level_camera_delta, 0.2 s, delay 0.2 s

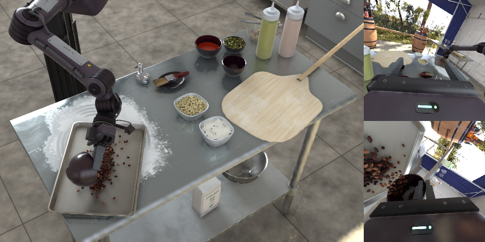R -234 1037 826, -11 40 -91, 51 -76 -40, 7. L 59 830 1692, 13 7 -99, -97 -21 -14, 110. Camera 1161, 2 71 70, 100 -2 0

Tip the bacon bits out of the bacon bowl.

R505496490483500520493 L500500500500500500500
